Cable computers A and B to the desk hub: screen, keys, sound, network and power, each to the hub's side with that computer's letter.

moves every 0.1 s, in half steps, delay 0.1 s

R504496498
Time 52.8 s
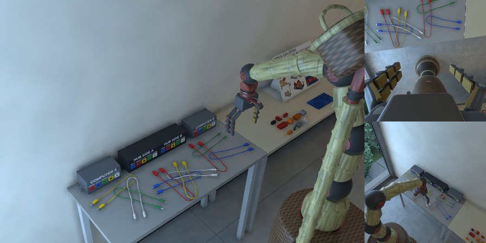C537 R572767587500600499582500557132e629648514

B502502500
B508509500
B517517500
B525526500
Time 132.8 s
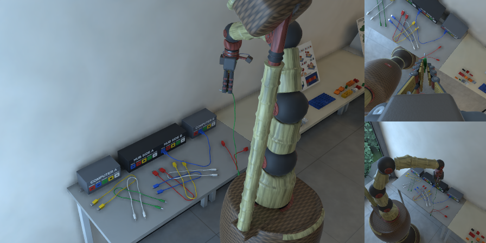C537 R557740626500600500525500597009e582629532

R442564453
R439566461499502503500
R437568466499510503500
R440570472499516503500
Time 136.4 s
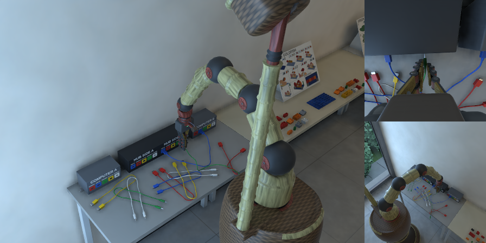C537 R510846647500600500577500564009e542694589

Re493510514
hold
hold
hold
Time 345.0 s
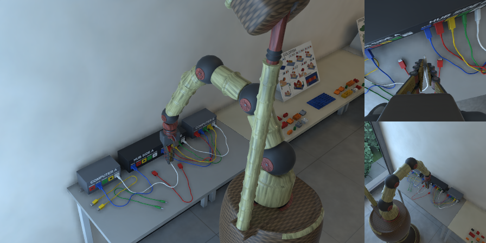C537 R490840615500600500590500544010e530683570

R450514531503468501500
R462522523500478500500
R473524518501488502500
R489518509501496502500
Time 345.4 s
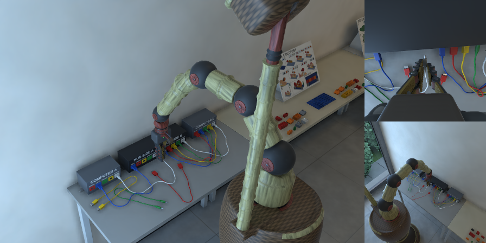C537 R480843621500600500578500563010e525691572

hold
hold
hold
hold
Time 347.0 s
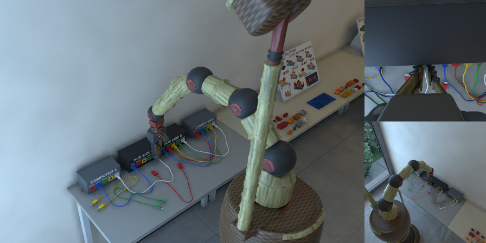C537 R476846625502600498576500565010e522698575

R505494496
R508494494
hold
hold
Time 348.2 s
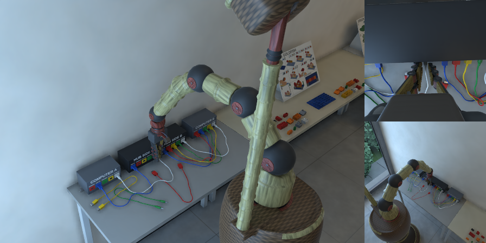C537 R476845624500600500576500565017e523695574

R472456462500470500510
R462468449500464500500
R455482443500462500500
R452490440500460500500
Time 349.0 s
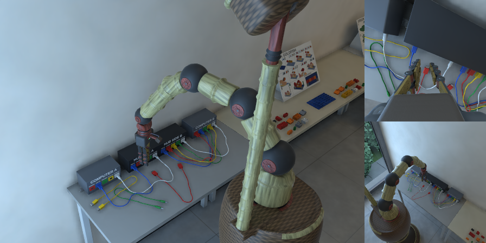C537 R460836606501600501539499592027e516688561

R454496439498462501500
R453496438500462500500
R453496438500460500500
R453496438501460502500
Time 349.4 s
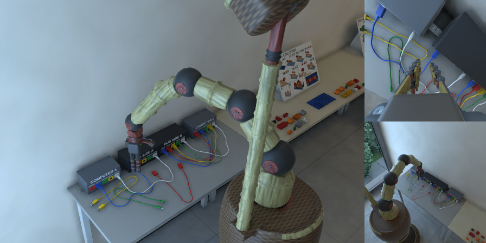C537 R451836593501600500513500599027e510688554

R454496439498460501500
R456496439498460501500
R454496439500460500500
R455496437500462500500
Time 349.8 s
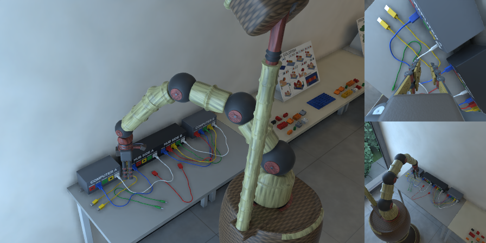C537 R441836581500600500485500599027e505689547

R453496438500462500500
R453496438499462503500
R454498439499460503500
R456500439498460501500
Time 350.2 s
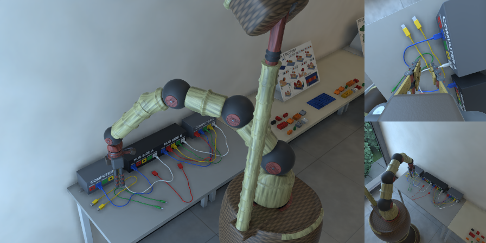C537 R431836569501600500459500591027e500692540

R456504440500460500500
R458510444500462500500
R462514449501466502500
R470514456498472501500
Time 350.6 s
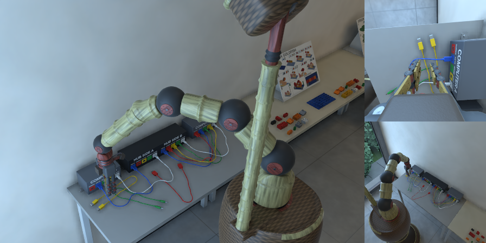C537 R422838557501600500435500576027e495696533

R479512468498478501500
R488506483
R498500495501496502500
hold
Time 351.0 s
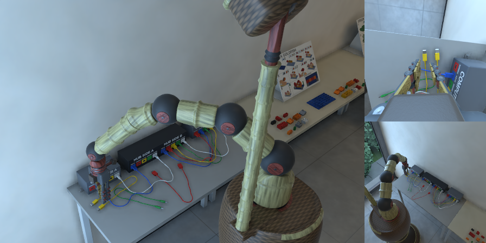C537 R416841550501600500424501565027e492700529

hold
hold
R504512498
R503528497
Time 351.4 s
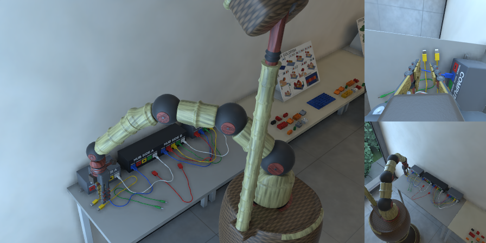C537 R416841550500600500424500565027e492700529

R503542497500498500500
R502540499
R504532500
R503520501
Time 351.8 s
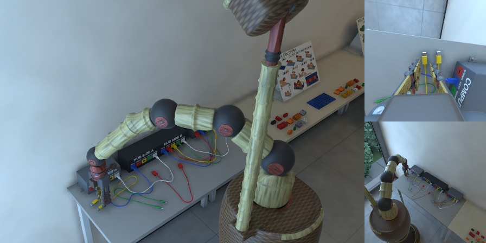C537 R416849550501600500424500565027e490706529

R502508499
R504500498
hold
R504494498500500500481
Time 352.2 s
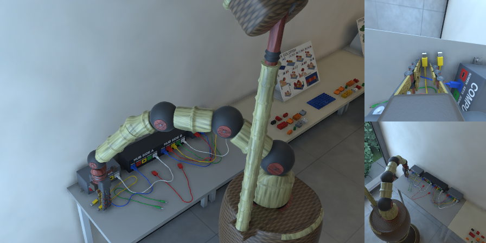C537 R416852550500600500424500565027e490709530

hold
R502496499
hold
hold
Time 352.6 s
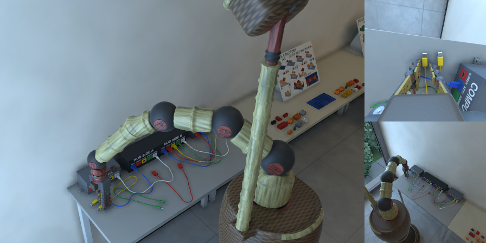C537 R416852550500600500424500565022e490709530

hold
hold
hold
hold
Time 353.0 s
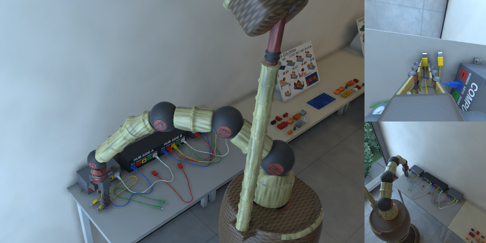C537 R416852550500600500424500565014e490709530

hold
R505474502
R503448503
R496416502
R492402497
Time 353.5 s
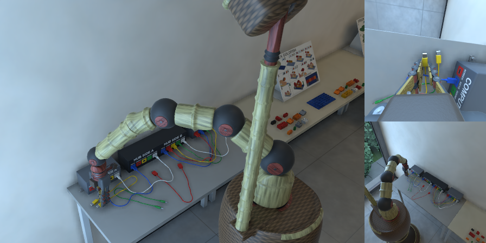C537 R416846550500600500424500565014e491705530

R487390495
R487384495
R492382497
R495382498500498500500
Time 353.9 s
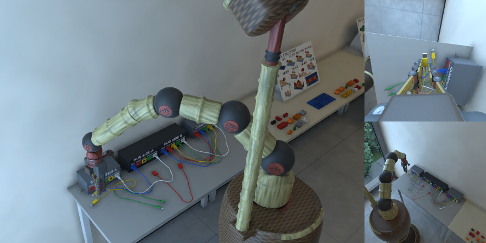C537 R413825550500600500424500565014e494692528

R497382499
R495382498
R495382498499498498500
R495382498
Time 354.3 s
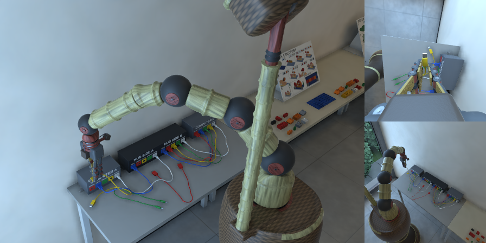C537 R412802549499600500423499564014e500679526

R495382498500498500500
R497382499500498500500
R497382499
R497382499
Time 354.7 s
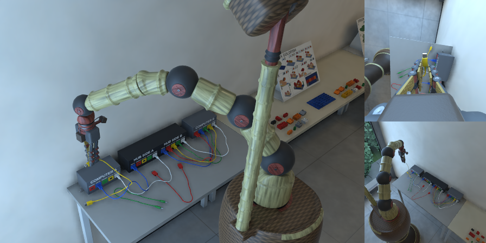C537 R410779549500600500422500562014e505669525

R495382498500498500500
R497384497
R497384497
R497384499499498498500
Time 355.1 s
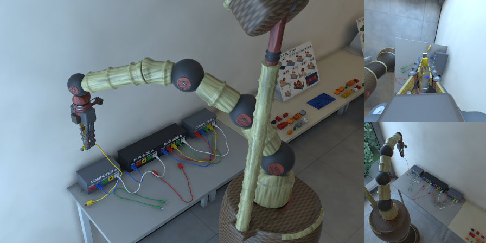C537 R409756549499600500421500562014e509662523

R497384499
R497384499500498500500
R497390499500498500500
R499398498
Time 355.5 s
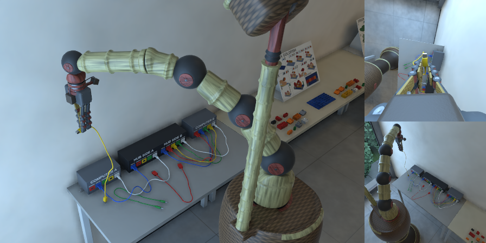C537 R407734549500600500420500560014e511658523

R501418497
R501436497
R502464499
hold
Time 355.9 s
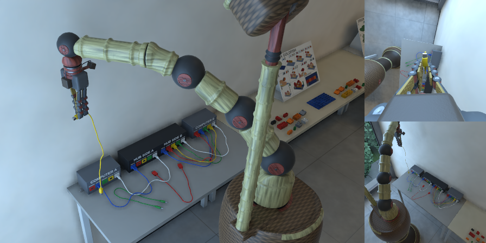C537 R406719549500600500420500560014e509658523

R506498499
hold
hold
hold
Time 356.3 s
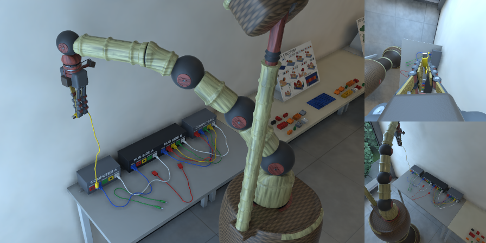C537 R406718549500600500420500560014e509659523

hold
hold
R505498498
hold
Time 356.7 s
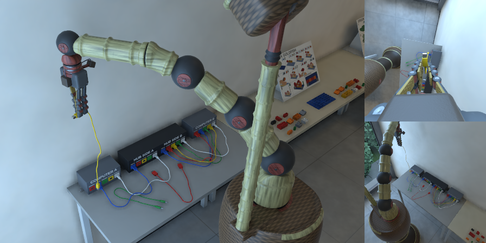C537 R406718549500600500420500560014e509659523

hold
hold
hold
hold
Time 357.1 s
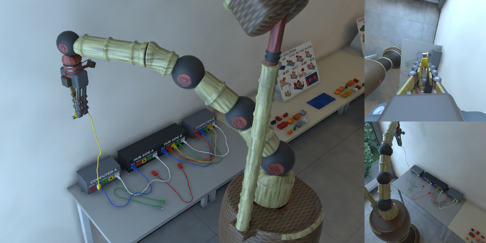C537 R406718548500600500420500560014e509658523

hold
hold
R506496499
hold
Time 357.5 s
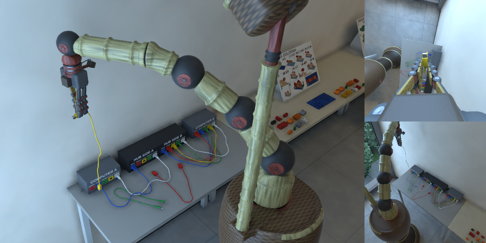C537 R406718549500600500420500560014e509658523

hold
hold
hold
hold
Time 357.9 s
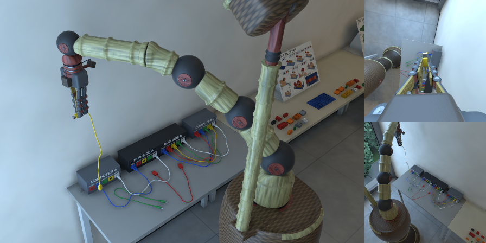C537 R407718549500600500420500560014e509658523

hold
hold
hold
hold
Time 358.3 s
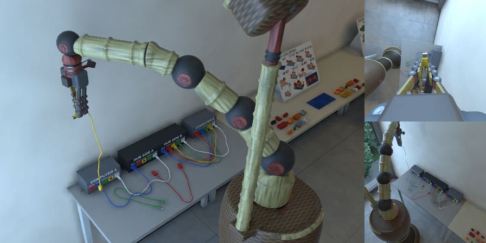C537 R406718549500600500420500560014e509658523

hold
hold
hold
hold
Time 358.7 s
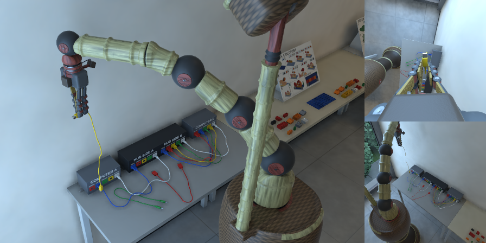C537 R406718549500600500420500560014e509658523

hold
hold
hold
hold
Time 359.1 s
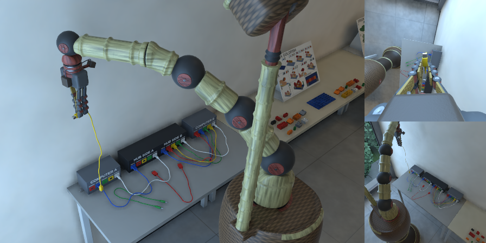C537 R406718549500600500420500560014e509658523

hold
hold
R509496500
R525496507
R546496515
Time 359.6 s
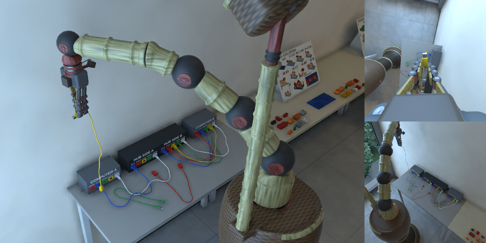C537 R407718549500600500420500560014e510658523

R560494517500502500500
R564492518500504500500
R560494517
R559498520500502500500
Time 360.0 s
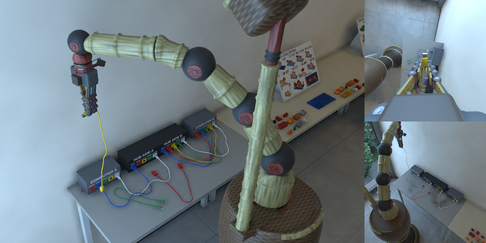C537 R416718552500600500421500561014e519650523

R577498525500502500500
R598496534502504499500
R615492537
R617492538499502498500
